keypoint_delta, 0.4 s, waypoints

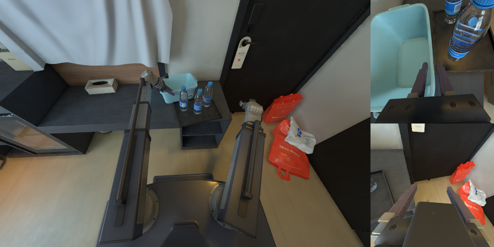R 415 584 580, 34 56 76, 93 -10 -34, 80. L -98 638 749, 57 78 26, 30 10 -95, 24. Camera 762, 0 81 58, 100 0 0

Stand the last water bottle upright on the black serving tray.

L500500501494498521508502477
